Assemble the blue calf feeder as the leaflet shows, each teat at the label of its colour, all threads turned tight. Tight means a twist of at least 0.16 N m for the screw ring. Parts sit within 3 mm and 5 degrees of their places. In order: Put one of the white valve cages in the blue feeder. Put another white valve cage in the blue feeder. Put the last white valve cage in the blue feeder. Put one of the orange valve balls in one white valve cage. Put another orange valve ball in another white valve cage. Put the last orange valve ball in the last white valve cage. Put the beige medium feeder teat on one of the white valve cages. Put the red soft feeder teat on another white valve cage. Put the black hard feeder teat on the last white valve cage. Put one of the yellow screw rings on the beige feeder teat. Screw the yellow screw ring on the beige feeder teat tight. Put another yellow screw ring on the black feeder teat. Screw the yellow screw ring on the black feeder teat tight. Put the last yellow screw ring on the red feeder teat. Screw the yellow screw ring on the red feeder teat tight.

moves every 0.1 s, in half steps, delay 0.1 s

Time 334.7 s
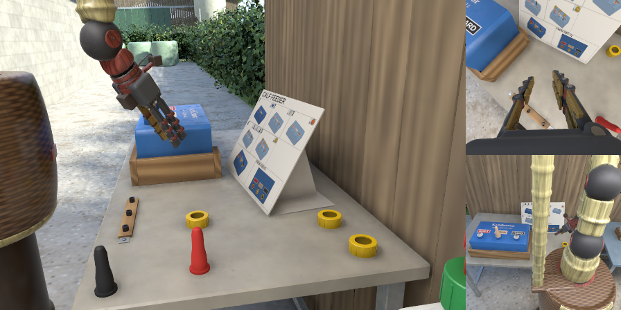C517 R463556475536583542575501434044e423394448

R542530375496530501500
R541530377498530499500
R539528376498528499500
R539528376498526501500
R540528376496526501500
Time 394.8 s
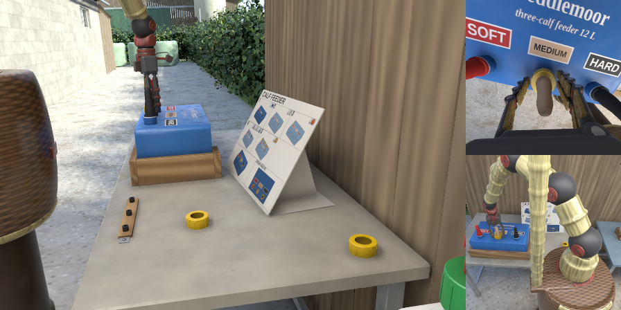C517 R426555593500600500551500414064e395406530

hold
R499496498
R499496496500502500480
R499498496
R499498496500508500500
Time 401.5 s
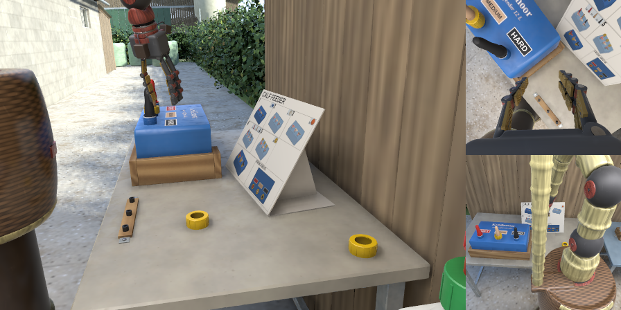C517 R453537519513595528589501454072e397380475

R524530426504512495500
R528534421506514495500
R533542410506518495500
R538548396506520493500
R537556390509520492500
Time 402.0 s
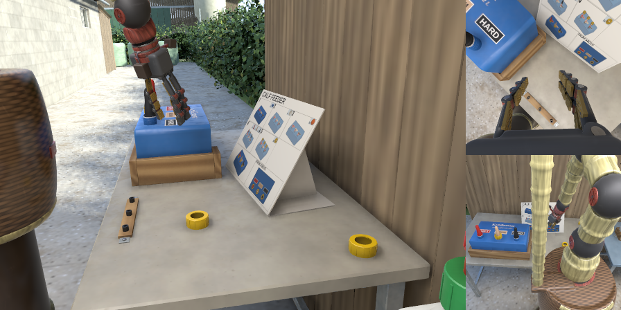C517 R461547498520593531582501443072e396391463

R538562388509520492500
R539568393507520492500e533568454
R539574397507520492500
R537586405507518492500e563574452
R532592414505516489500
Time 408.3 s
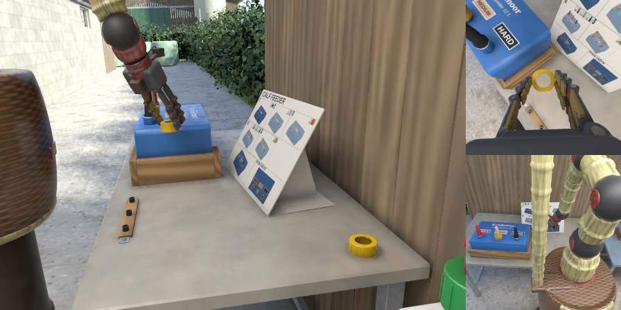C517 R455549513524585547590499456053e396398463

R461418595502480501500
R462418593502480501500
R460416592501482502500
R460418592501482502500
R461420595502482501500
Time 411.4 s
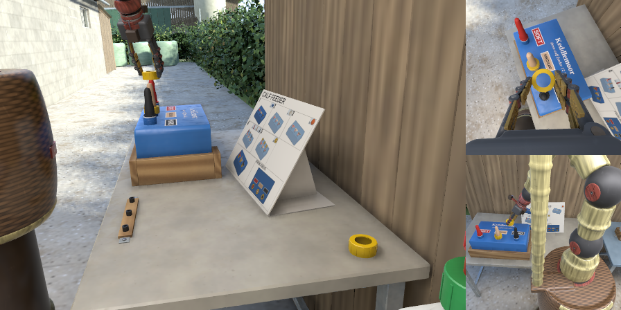C517 R434520565507585552599500485053e387376484

R499496498
R499496496
R498498487
R495502475
R492510464
R491514460
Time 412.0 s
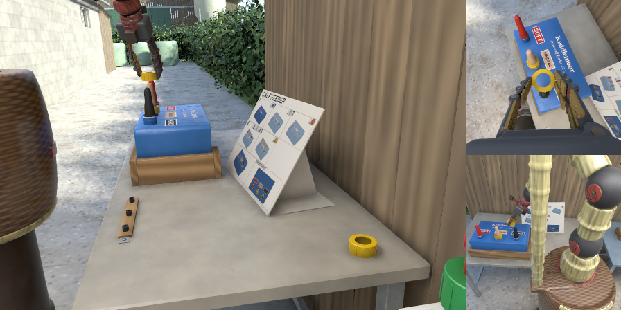C517 R434521562507585552599500485053e387376483

R493516462
R495516469
R496518480
R497522491
R499534498
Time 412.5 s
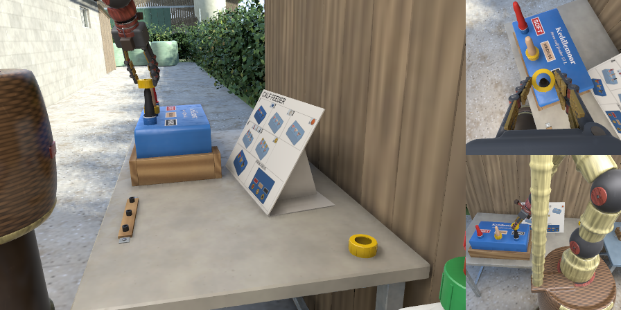C517 R433526555507585552599500485053e386379479

R499546498
R499554498
R499554498
R497552495
R497546495
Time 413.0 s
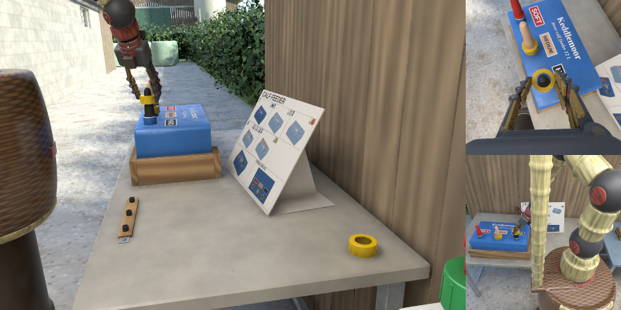C517 R433540556507585552599501485053e389389483

R499538498
R499532498
R499526498
R497520495
R499512498
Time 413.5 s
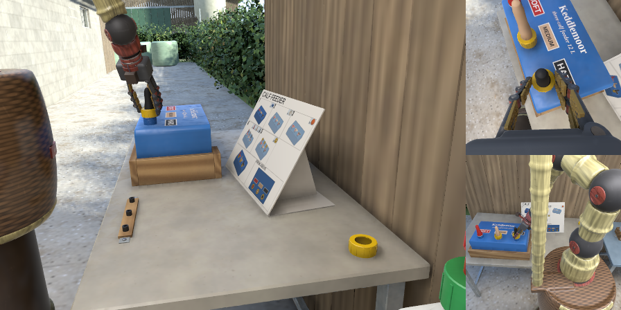C517 R433550556507585552599501485053e392398485

R497508495
R499506496
hold
hold
R499496498
hold
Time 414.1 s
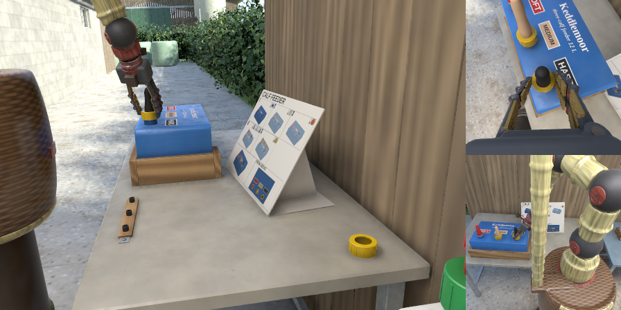C517 R432551555507585553599501485053e392400485

hold
hold
R499498498500500500517
hold
hold
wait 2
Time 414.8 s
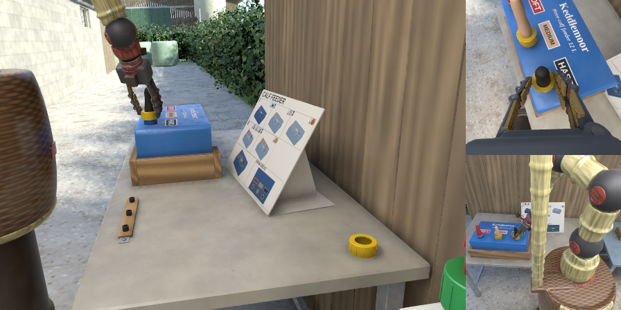C517 R432551555507585552599501485053e392400485

R499496498
hold
hold
hold
R499498498501492498500
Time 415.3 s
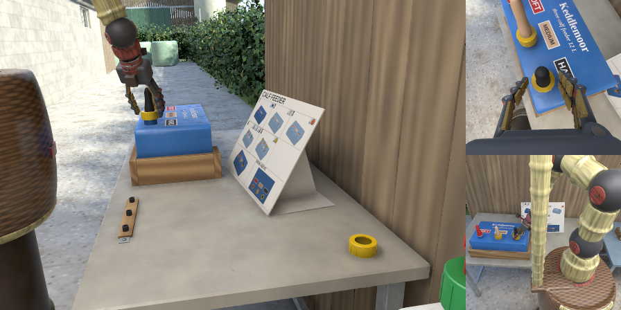C517 R432551555507585552599501485070e392400485

R501498498501482498500
R502498499500470500500
R502496499500460500500
R503498497500450500500
R502498499500442500500
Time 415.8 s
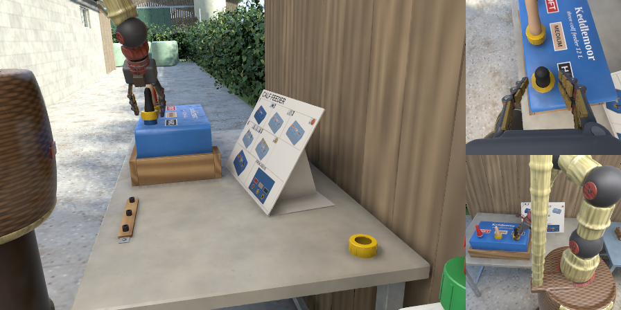C517 R433552555495585552600500510070e398400487

R502496499499438502500
R502496499500436500500
R501496496500434500500
R501496498500434500500
R502496501499434502500
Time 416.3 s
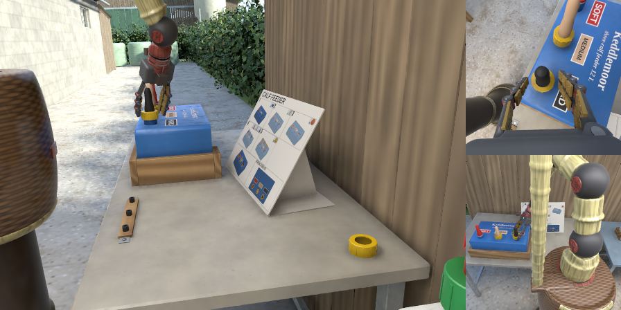C517 R434552556467585541578500562070e412402493

R502498501500436500500
R498500501495442490500
R494500500489452476500
R489500501483464459500
R490502499480474448500
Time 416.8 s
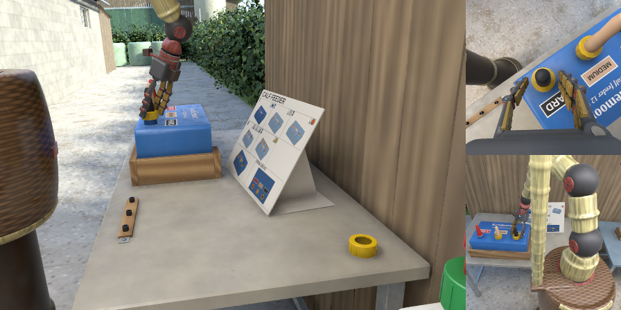C517 R434553557461591515538500593070e415406502

R492502500485480447500
R496502501489484453500
R498502499493488467500
R499500498496490478493
R501498498499460489500
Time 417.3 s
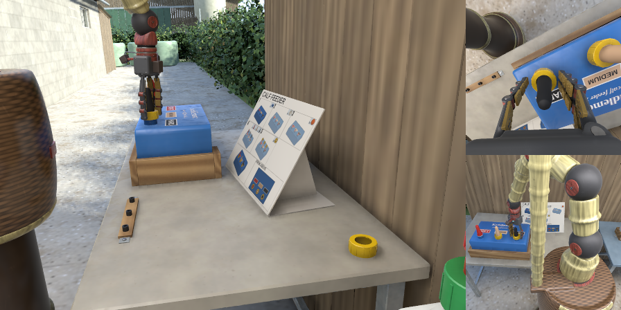C517 R433554557497600501523500597070e399399508

R499496498499420496500
R497496497500394500500
R497496497500388500500
R497496497502388501500
R499496498502388501500
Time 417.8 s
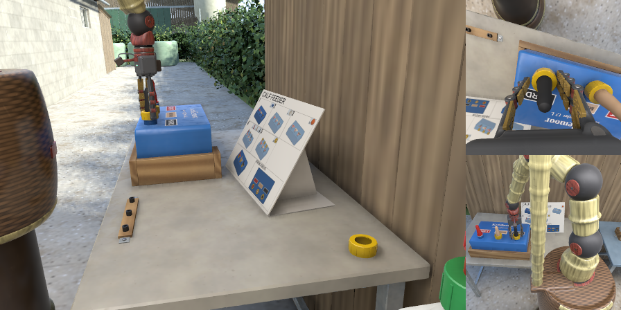C517 R433554557501600500447500585063e397398509

R499496498499388502500
R499498498500388500500
R499498498500388500500
R497498497500388500500
R499496498500388500500
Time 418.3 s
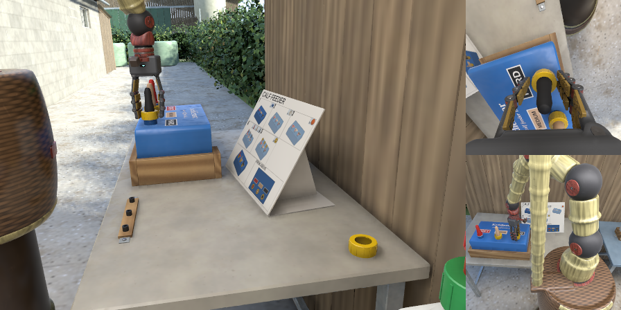C517 R433554557500600500400500500063e397398509

R499496498499386502500
R499496498499386502500
R499496498502388501500
R499498496502388501500
R499496496500390500480
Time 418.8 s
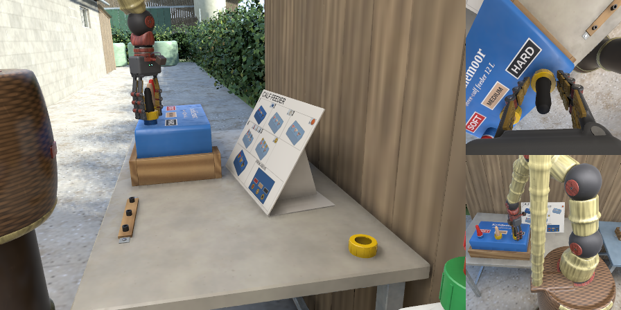C517 R433554558500600500448500415063e398398509

R499496498500424500500
R498496499500468500500
hold
hold
hold
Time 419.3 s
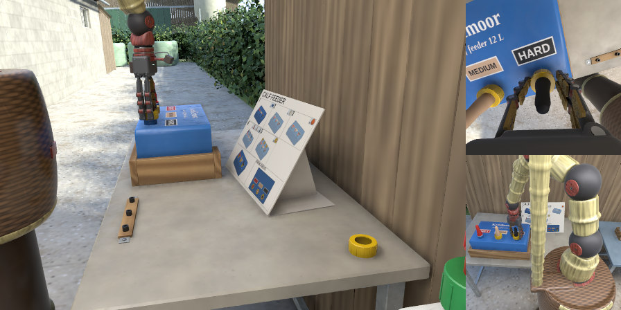C517 R433554558500600500490500401056e398398509

hold
hold
hold
hold
R497496495500546500500
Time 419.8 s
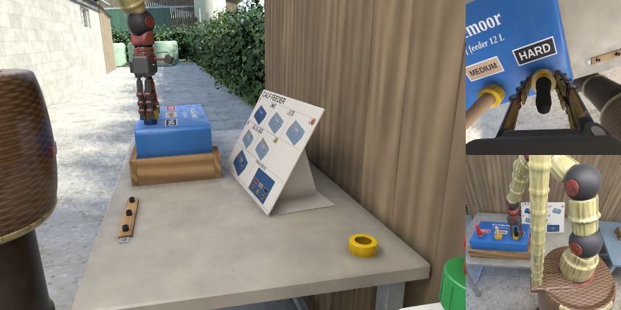C517 R433554558500600500489500401053e398398509

R497496495500592500500
R497496495500614500500
R499498498501614498500
R499496498501614498500
R499496498501614498500
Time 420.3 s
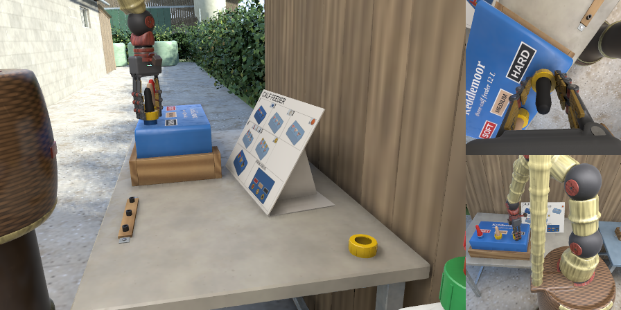C517 R433554557500600500420500441053e398398509

R499496498501616498500
R500498500501616498500
R500496500501614498500
R500496500499614498500
R502496499499616498500
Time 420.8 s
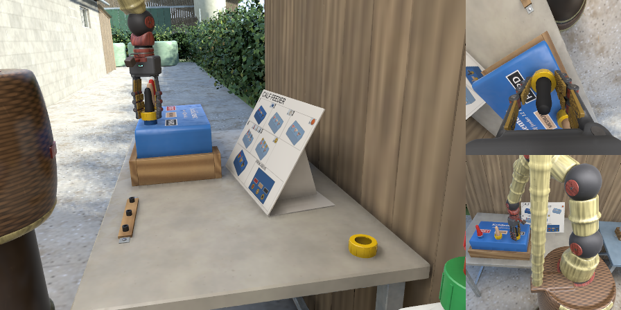C517 R433554557499600500408499539053e398398509

R501498498499616498500
R501498498499614496500
R499496498499614496500
R501496498499614498500
R501498496498614499500
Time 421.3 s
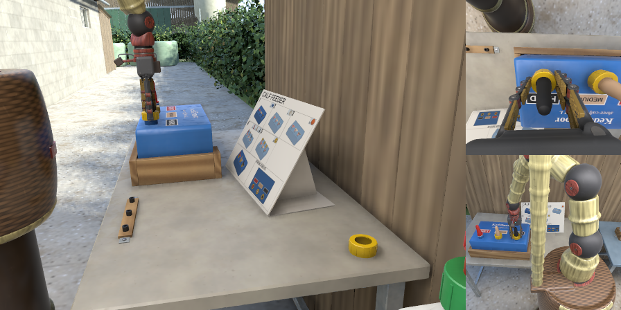C517 R433554558500600501487499599053e398398509

R501496496496616499500
R501496496496616499500
R501498496496614499500
R500498494498606499511
R500496494498568499500
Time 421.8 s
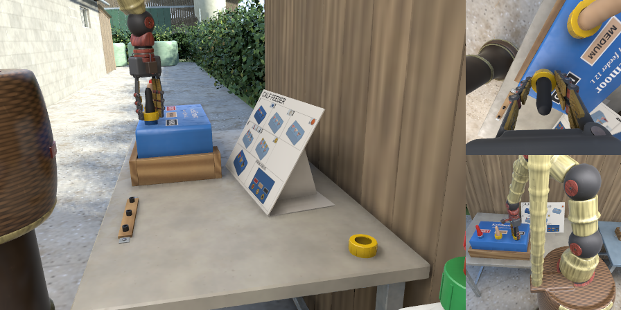C517 R433554558500600501578499562053e398398509

R500496494498528499500
hold
hold
hold
R496498499498492499500
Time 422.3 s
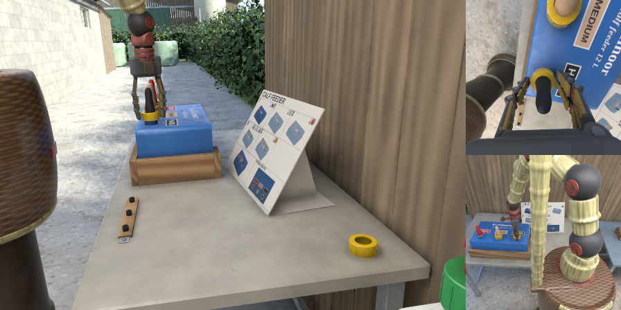C517 R433554557500600501590499544064e398398509

R499496498500454500500
R499496498500412500500
R499496496500390500500
R499496498499386502500
R499496498499384502500
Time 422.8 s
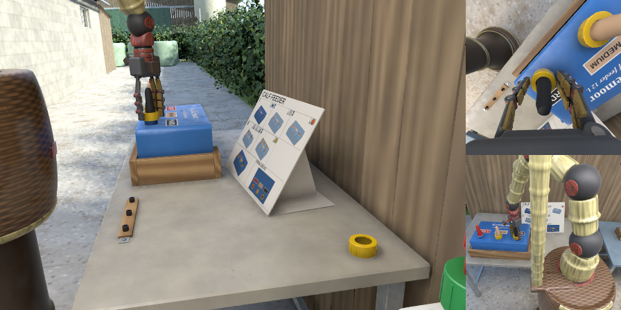C517 R433555557501600500547500588064e398398510

R501496498502384501500
R499498498502386501500
R499496498500386500500
R497496497500386500500
R499496498499386502500
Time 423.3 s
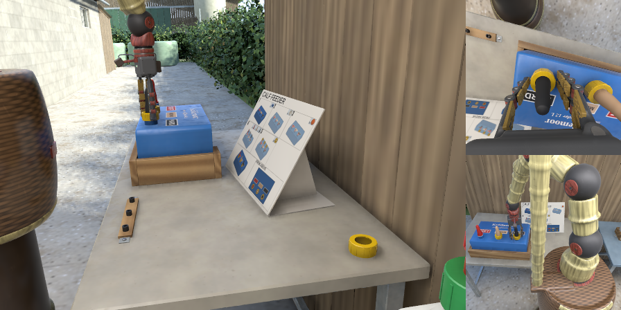C517 R433554558501600500448500585064e398398510

R499498496499386502500
R499498498500386500500
R497498497500386500500
R499496498502384501500
R499496496502384501500
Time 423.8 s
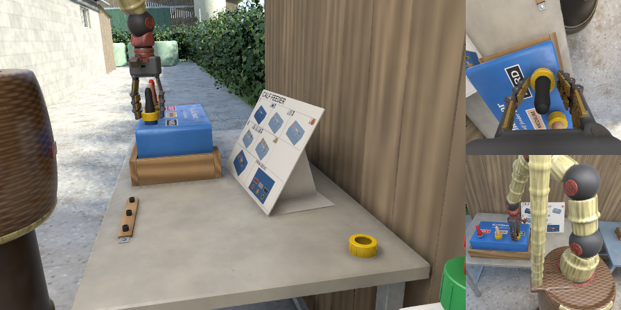C517 R433555558500600500400500499064e398398510

R499496496500386500500
R499496498500386500500
R498496499500386500500
R499496498500386500500
R499496498499386502500
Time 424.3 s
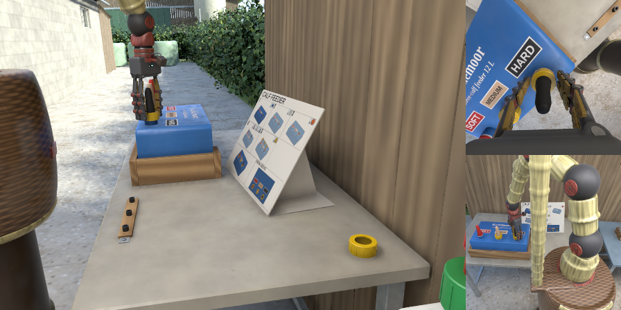C517 R433554558501600500450500413064e398398510

R499496498499386502500
R499498498502386501500
R497498497502384501500
R499496498502392501500
R499494498500432500500
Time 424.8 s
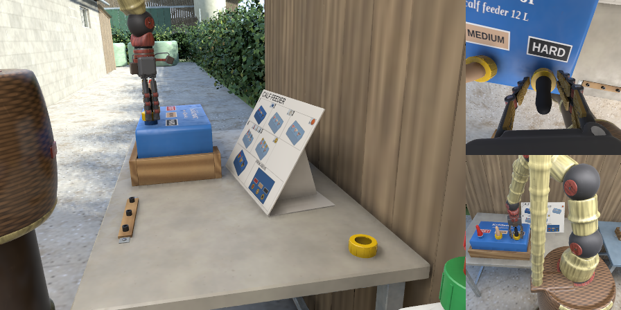C517 R433555557500600500549500413064e398398510

R499496498500474500500
hold
hold
R499496496500502500480
R499496496500508500500
R499496496500546500500
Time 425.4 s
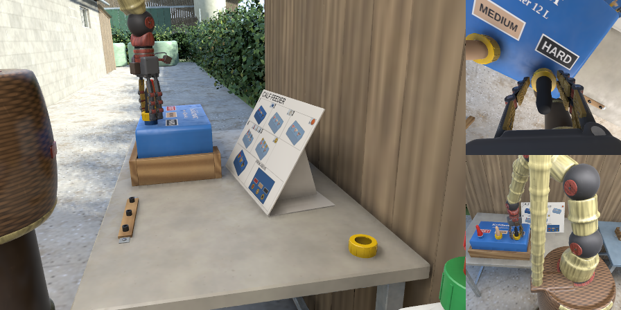C517 R433554557500600500565500424064e398398510

R499496498500588500500
R499498498501610498500
R499498498501614498500
R499498498500616500500
R499498498500616500500
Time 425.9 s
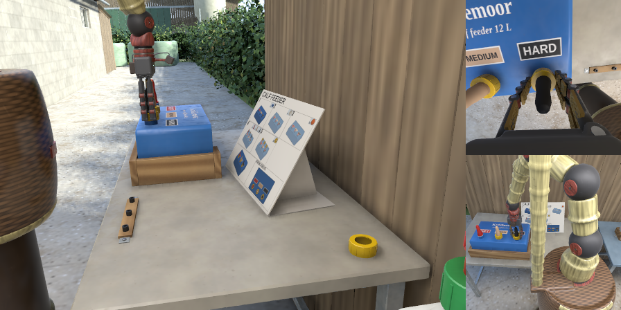C517 R433554557500600500499500400053e398398510

R499498496498616499500
R499498496498614499500
R497498495498614499500
R497498495498614499500
R497498495498616499500
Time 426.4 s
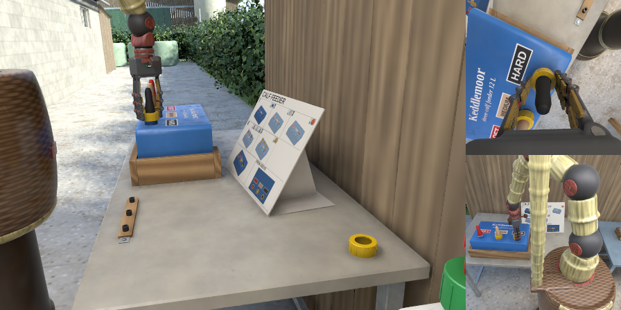C517 R433555558500600500413500450053e399398510

R497498495498616499500
R497498495498616499500
R497498495498614499500
R497498495498614499500
R497498497498614499500
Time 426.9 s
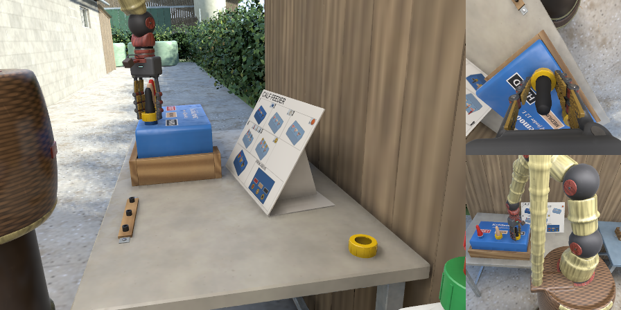C517 R433555557500600500413500550053e399398510

R495498496499616498500
R497498497499616498500
R497498497498614499500
R497498497498614499500
R497498497498614499500
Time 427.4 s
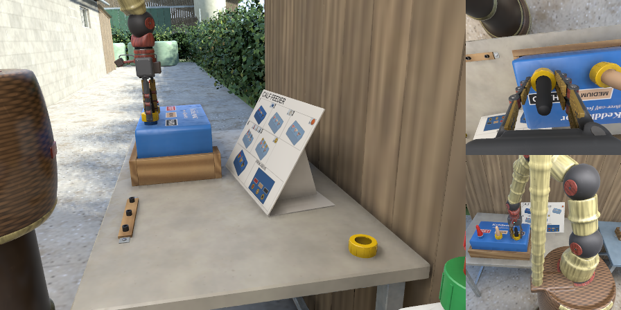C517 R433555557500600501499499600053e399398510

R497498497498608499511
R498498499498570499500
hold
R498498499498504501500
hold
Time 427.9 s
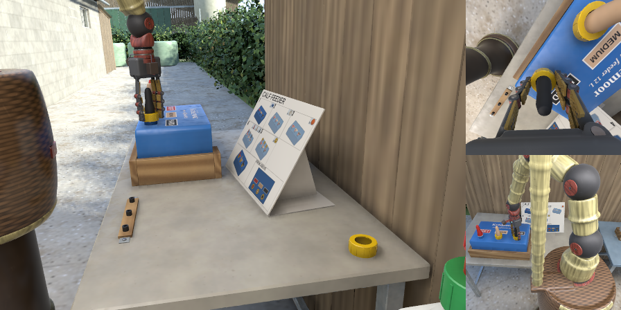C517 R433555557501600501565499576055e398398510

Re494514492
R499494496500492500500
R497494495502456501500
R499496498502416501500
R499496498500394500500
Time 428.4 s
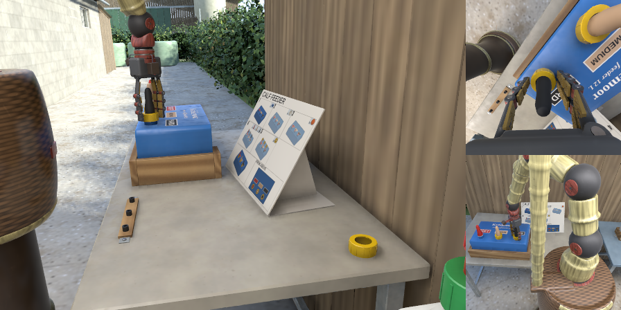C517 R433555557500600500556500583064e398399510

R499496498500390500500
R499496498500390500500
R499496498502392501500
R499496498502392501500
R499496498500390500500
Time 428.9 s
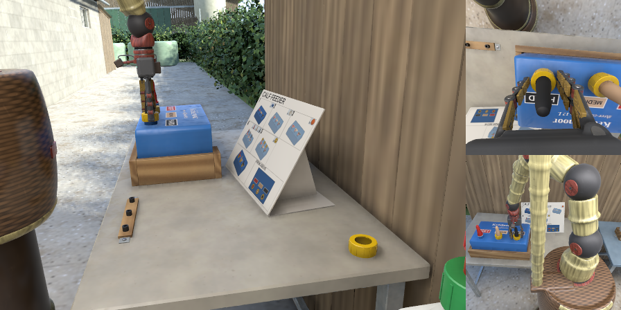C517 R433555557500600500463500593064e398398510

R499496498500390500500
R499498498499390502500
R501498498499392502500
R501496498502392501500
R499496498502390501500
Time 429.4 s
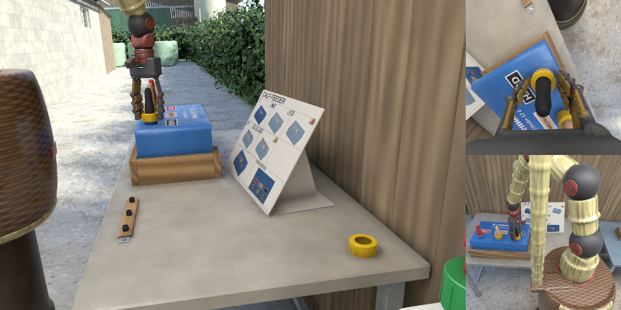C517 R433555557500600500402500520064e398399510

R497496497500390500500
R497496497500390500500
R499496498502390501500
R499498498502392501500
R499496498500392500500
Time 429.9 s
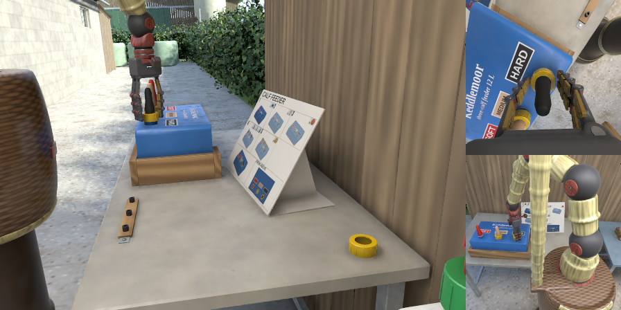C517 R433555557500600500430500429064e398398510

R499496498500390500500
R499496498500390500500
R499498498500390500500
R499496498499398502500
R499496498501436502500
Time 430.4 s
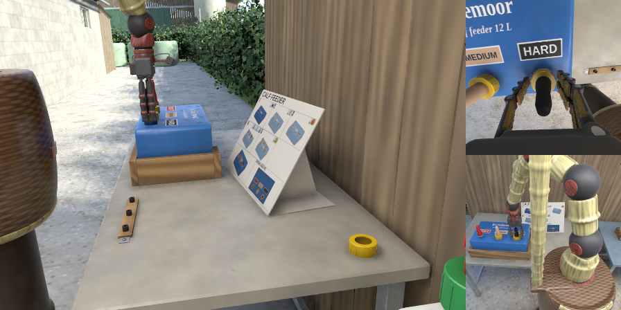C517 R433555557501600500521500402064e398398510

R499496496502476501500
R497498495
hold
R497496497500500500500
R499496498
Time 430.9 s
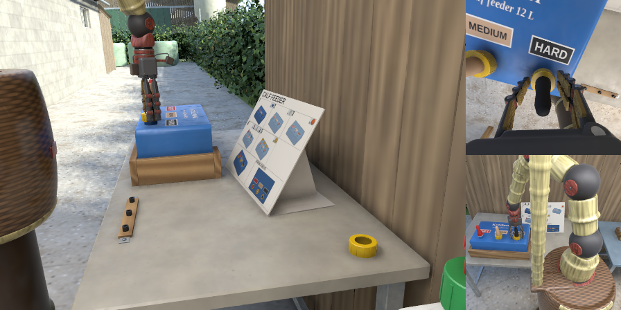C517 R433555557500600500548500412064e398398510

R499496498500500500480
hold
R498496499500524500500
R498498499500568500500
R499498498501600498500
R499498498499610498500
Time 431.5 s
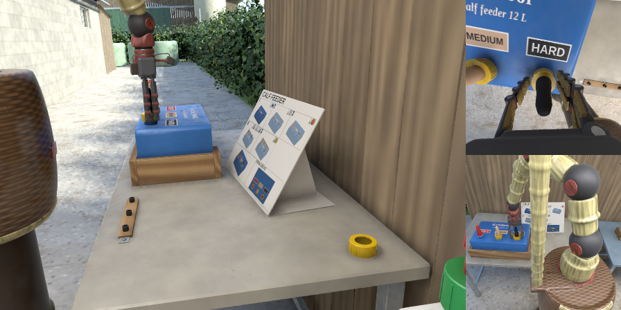C517 R433555557500600500528500404063e398398510

R499496498498612499500
R499496498500614500500
R499496498500614500500
R499496498498612499500
R499496498499612498500
